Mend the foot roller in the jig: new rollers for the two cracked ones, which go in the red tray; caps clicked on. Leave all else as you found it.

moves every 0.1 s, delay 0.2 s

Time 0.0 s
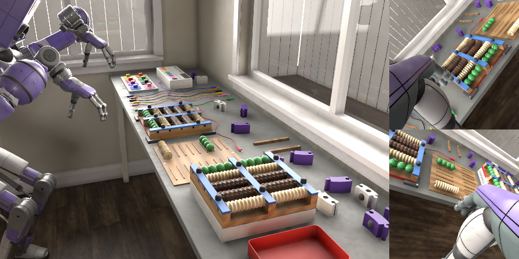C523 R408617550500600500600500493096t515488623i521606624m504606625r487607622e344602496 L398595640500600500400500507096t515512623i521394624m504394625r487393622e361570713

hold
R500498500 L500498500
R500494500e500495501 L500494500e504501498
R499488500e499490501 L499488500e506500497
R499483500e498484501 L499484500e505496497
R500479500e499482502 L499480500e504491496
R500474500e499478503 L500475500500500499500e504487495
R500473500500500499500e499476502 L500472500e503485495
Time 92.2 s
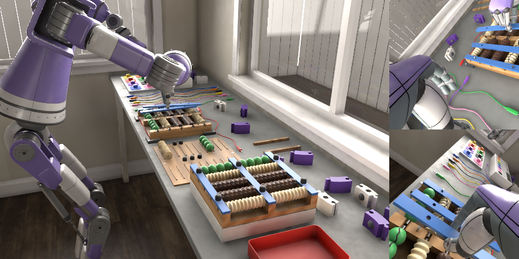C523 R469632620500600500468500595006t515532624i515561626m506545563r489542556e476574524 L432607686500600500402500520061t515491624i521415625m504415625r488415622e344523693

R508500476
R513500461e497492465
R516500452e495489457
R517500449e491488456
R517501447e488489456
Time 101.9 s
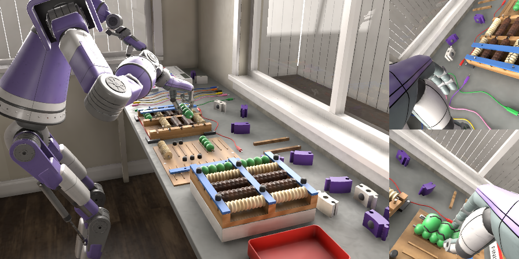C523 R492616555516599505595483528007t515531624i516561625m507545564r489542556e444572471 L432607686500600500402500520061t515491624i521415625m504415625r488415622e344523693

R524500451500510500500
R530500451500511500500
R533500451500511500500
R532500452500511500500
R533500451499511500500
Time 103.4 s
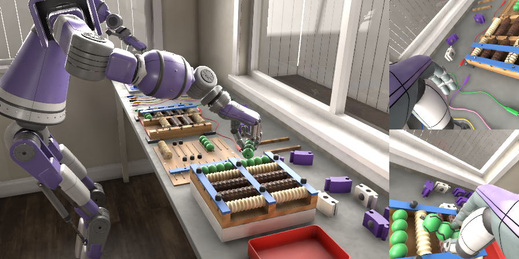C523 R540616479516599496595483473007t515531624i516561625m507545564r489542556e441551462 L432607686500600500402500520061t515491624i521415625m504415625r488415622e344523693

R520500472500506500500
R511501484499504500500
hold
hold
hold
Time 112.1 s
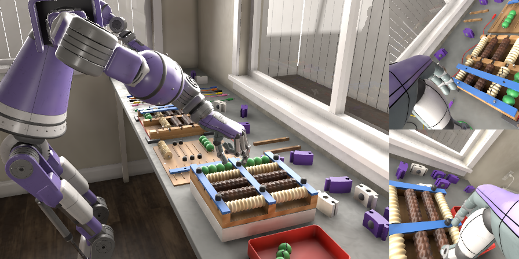C523 R522617473516599493591483462022t515521624i515572626m506543574r490540566e448541432 L441607658500600500402500520061t515491624i521415625m504415625r488415622e353523665

R479499552
R479499552
R479500552500497500500
R478501553500494500500e512547531
R478502552500490500500
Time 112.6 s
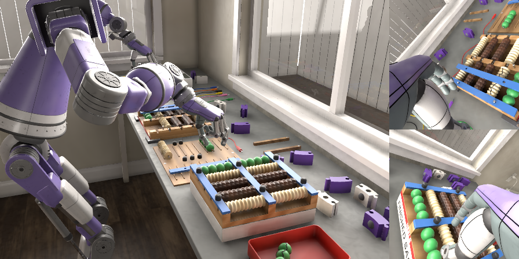C523 R511616500516599494592483464022t515521624i515572626m506543574r490540566e451571441 L441607658500600500402500520061t515491624i521415625m504415625r488415622e353523665

R478503552500487500500
R478504552500486500500
R479504551500486500500e509527532
R479504551500485500500e509523533
R478504552501484501500e509522535
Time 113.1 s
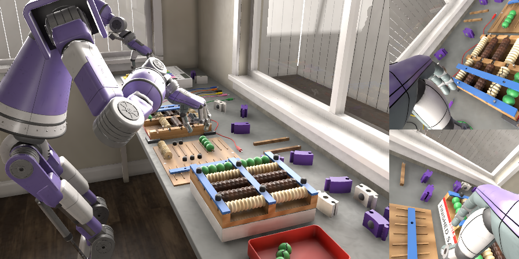C523 R499618526517598497597482484022t515521624i515572626m506543574r490540566e456588458 L441607658500600500402500520061t515491624i521415625m504415625r488415622e353523665

R478504551501485501500e507521536
R478504553500485500500e507520539
R479503553500485500500e505516540
R479504552500485500500e504514539
R479503550501486500500e504511538
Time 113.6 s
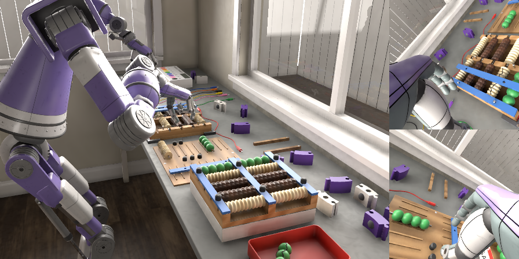C523 R488620553517599501598483511022t515521624i515572626m506543574r490540566e460599477 L441607658500600500402500520061t515491624i521415625m504415625r488415622e353523665

R479503548501486500500e503509536
R484502537501489501500e502506528
R490502525500493501500e501503518
R495501512500496500500
hold
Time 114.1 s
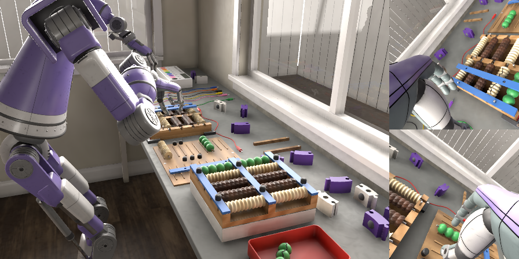C523 R478621574516599505594483531022t515521624i515572626m506543574r490540566e461603494 L441607658500600500402500520061t515491624i521415625m504415625r488415622e353523665

R500501500
hold
B500501500
B500504500
B500511500
B501518500
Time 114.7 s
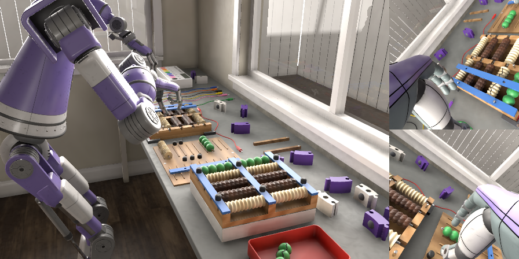C523 R478621575516599505593483532022t515521624i515572626m506543574r490540566e461603495 L441607658500600500402500520061t515491624i521415625m504415625r488415622e353523665

B501525500
B501531500
B500534501
B501535501
B501534500
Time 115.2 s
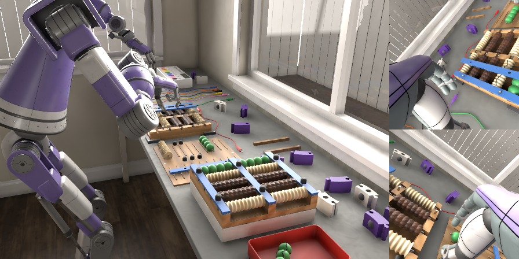C523 R475621586516599506593483532022t515521624i515572626m506543574r490540566e457603507 L438607669500600500402500520061t515491624i521415625m504415625r488415622e349523678

B501532500
B500526500
B500520500
B500513500
hold
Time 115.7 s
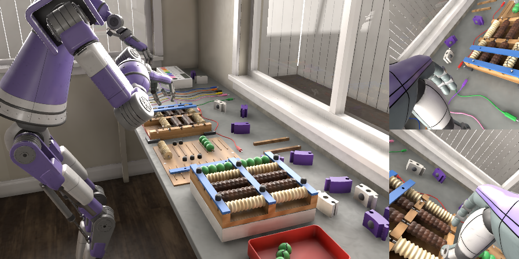C523 R470621602516599505593483532022t515521624i515572626m506543574r490540566e452603521 L433607685500600500402500519061t515491624i521415625m504415625r488415622e344523692

hold
hold
hold
hold
hold
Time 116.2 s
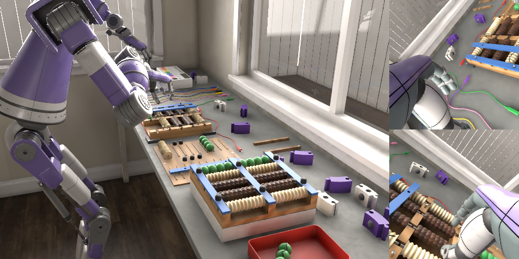C523 R469621603516599506593483532022t515521624i515572626m506543574r490540566e452603522 L432607686500600500402500519061t515491624i521415625m504415625r488415622e344523693

R500511499t500501500
R500522497
R500535496
R499540497e489504486
R499535498e492503490
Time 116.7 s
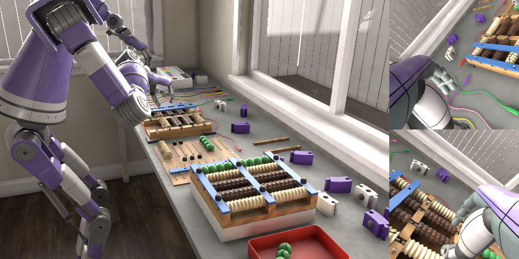C523 R469627603516599505593483532021t515522624i515572626m506543574r490540566e449604519 L432607686500600500402500519061t515491624i521415625m504415625r488415622e344523693

R500524499e495502494
R500512499
hold
R500500500
hold
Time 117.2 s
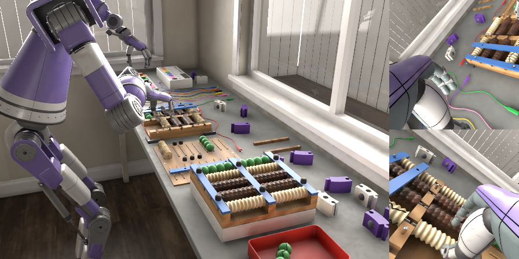C523 R469640602516599505593483532021t515522624i515572626m506543574r490540566e446605516 L432607687500600500402500519061t515491624i521415625m504415625r488415622e344523693

R500501500t500503500i500497500
R499508500t500505500i500495500
R499516500i500495500
R499517500t500504500i500494500
R500512500t500504500i500494500
R500506500t499501500i499499500
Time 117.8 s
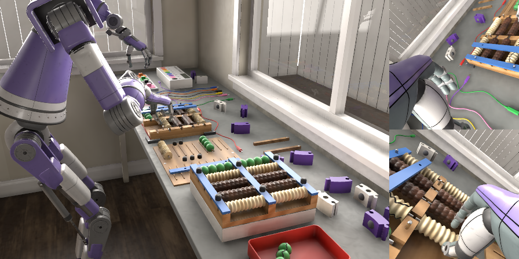C523 R468645602516599505593483532013t516527624i515567626m506543574r490540566e445606516 L432607687500600500402500519061t515491624i521415625m504415625r488415622e344523693

R500503500t500505499i501493498m500500499r500500499
Rt501512497i502486496m500500497r500500497
R500499500t502517495i503481494
R500491500m500500497r500500497
R501481500t501518495i502481494m500500497r500500497e507496501
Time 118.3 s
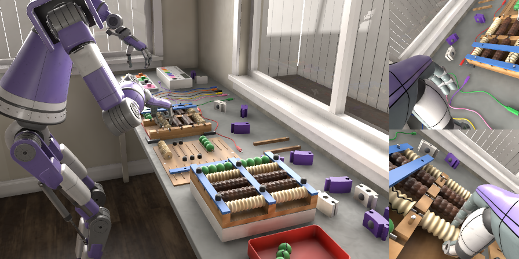C523 R468646602516599505593483532012t515528624i515566626m507544571r490540563e444606516 L432607687500600500402500519061t515491624i521415625m504415625r488415622e344523693

R504468498m500500497e511493501
R510462494i503482494m500500497r500500497e514491499
R524471484e515487487
R538484476m500500497r500501497e516481474
R546494471e514478468
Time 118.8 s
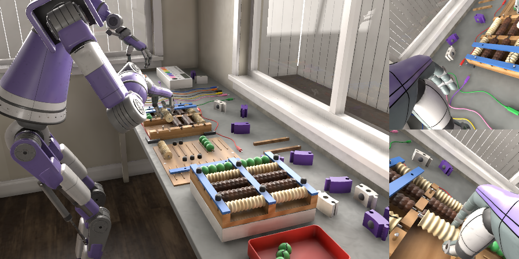C523 R473632599516599505593483532012t515528624i515565625m507544568r490540560e450602514 L432607687500600500402500519061t515491624i521415625m504415625r488415622e344523693

R547498470m500500497r500501498e511477468
R547500469e509477469
R548499469m500501498r500501499e508476472
R547500469e507477476
R547500469e506479479
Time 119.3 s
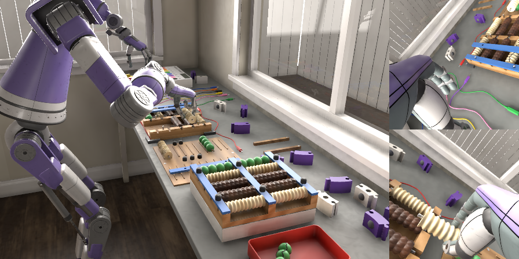C523 R497631585516599505593483532012t515528625i515565625m507544564r490541557e456590498 L432607687500600500402500519061t515491624i521415625m504415625r488415622e344523693

R547502470r500501499e505481483
R545506471e504485488
R534521478e500495495
R520537486e496507503
R509540494e494512507
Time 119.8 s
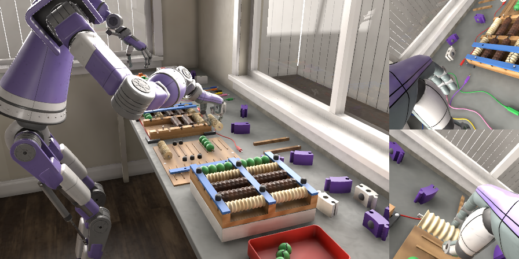C523 R521637570516599506593483532012t515528625i515565625m507545563r490543556e458582491 L432607686500600500402500519061t515491624i521415625m504415625r488415622e344523693

R502532498
R499523501
R499515500
R499508501
hold
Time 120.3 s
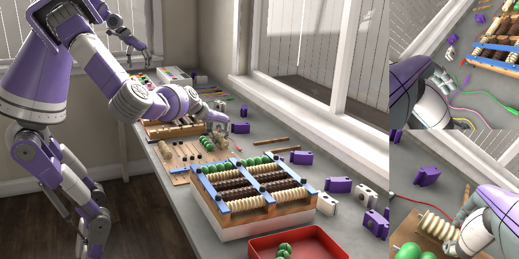C523 R522649569516599506593483532012t515528625i515565625m507545563r490543556e455587494 L432607687500600500402500519061t515491624i521415625m504415625r488415622e344523693

R500500500
hold
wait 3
R500499499
hold
hold
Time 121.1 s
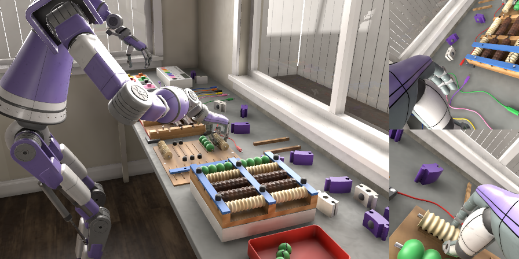C523 R522650569516599506593483532012t515528625i515565625m507545563r490543556e455588494 L432607687500600500402500519061t515491624i521415625m504415625r488415622e344523693

hold
R500500500500501500500t501509498i501491498
Rt499500500i500499500
R500500501500501500500t500499500i500501500
Rt500499500i500501500
R500499500t500498500i500502500
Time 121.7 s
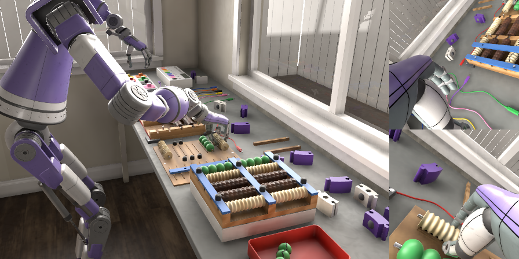C523 R522650569516599505594483531015t515526625i515567626m507545563r490543556e455588494 L432607687500600500402500519061t515491624i521415625m504415625r488415622e344523693

R500497500t500498500i500502500
R500489500t500495500i500505500m500499504r500499504
R499479500t500496500m500500506r500498506
R495467502499500500500m500500506r500498508
R487462507497500500500m500500506
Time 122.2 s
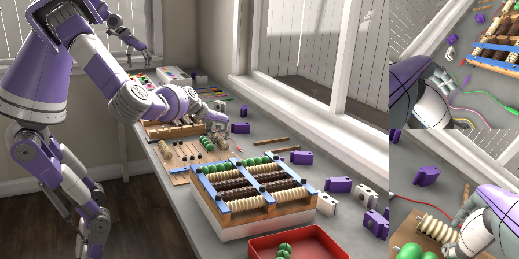C523 R522646569516599505594483531021t515522625i515572626m507544567r490542559e456586493 L432607687500600500402500519061t515491624i521415625m504415625r488415622e344523693

R472472515494499501500m499499505r500499504e506496503
R459488522492499502500r500500502e505506512
R452498525491499502500e503514520
R450500526490499501500t500501500m500500501e501519527
R451500526490499501500e500520532
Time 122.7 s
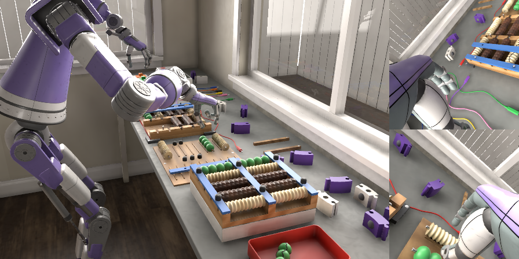C523 R504634577515599494593488534022t515521625i515573626m506543573r490540566e458587496 L432607687500600500402500519061t515491624i521415625m504415625r488415622e344523693

R450501527490500501500e499521537
R451501526489500502500
R452501525489499502500
R452503524490499502500
R456506522491499501500
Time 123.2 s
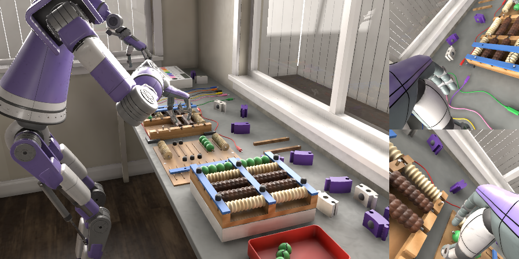C523 R479635589514596476593496536022t515521625i515573626m506543574r490540566e457597515 L432607687500600500402500519061t515491624i521415625m504415625r488415622e344523693

R467513516493500501500
R482518508496500501500e493507515
R492521503498500501500e495504504
R497518500e496502499
R499511499
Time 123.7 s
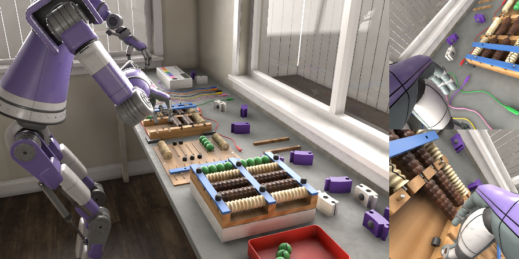C523 R467641594513594468593500537022t515521625i515573626m506543574r490540566e452603527 L432607687500600500402500519061t515491624i521415625m504415625r488415622e344523693

hold
hold
hold
R501504499t500506500i500493500
R502509498
R502511497t500506500i500493500
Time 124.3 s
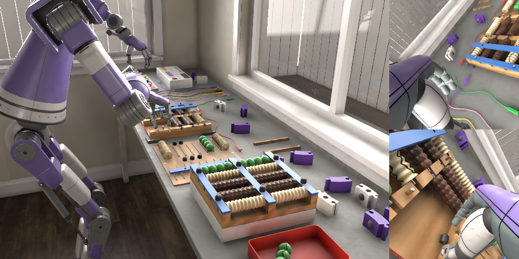C523 R466644594513594468593500537020t515523625i515572626m506543574r490540566e451603526 L432607687500600500402500519061t515491624i521415625m504415625r488415622e344523693

R502509496t500506500i500493500
R501508497t500505500i500493500
R501506498t500505500i501493500
R500504499t500505500i501492500
Rt500506500i501493500
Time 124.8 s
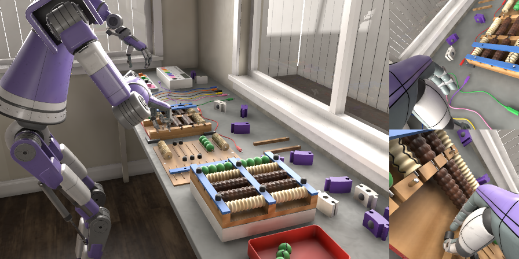C523 R467649593513594468593500537005t515532625i516560626m506543574r490540566e450604524 L432607686500600500402500519061t515491624i521415625m504415625r488415622e344523693

Rt501504498i501495498
Rt501510497i502490496m500500498r500500498
Rt502515494i503485493m500500497r500500497
Ri502484494m500500497
Rt501515495i502484494m500500497r500500497
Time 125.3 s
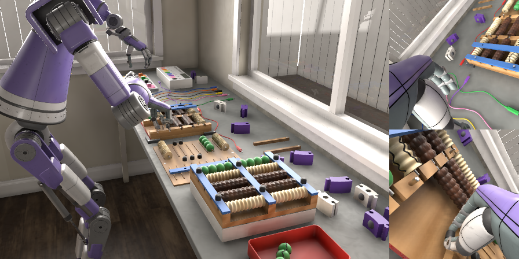C523 R468649593513594468593500537001t515534624i516558626m506543572r490540563e450604524 L432607687500600500402500519061t515491624i521415625m504415625r488415622e344523693

Rm500500497r500500497
R498497503502501501500t501513496i503485495m500500497
R496494506504502501500t501514496i503484494m500500497r500500497
R493493508508506502500t501512496i502486495m500500497
R490496509513509503500t501508498i501491497m500500497r500501497
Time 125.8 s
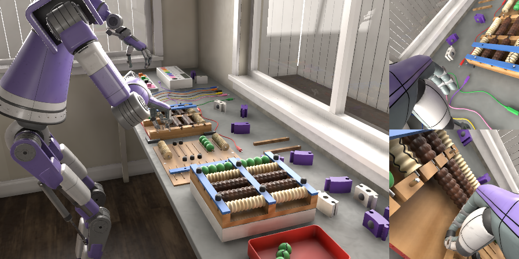C523 R467648594511595471593500536001t515534624i517558626m506544568r490540560e449604524 L432607686500600500402500519061t515491624i521415625m504415625r488415622e344523693

R488498509515510504500t501507499i501492498m500500497
R488499508515510504500t501507498m500501498r500502499e489506494
R490500507514509503500
R492503506512508503500i501492497
R494505504508505502500
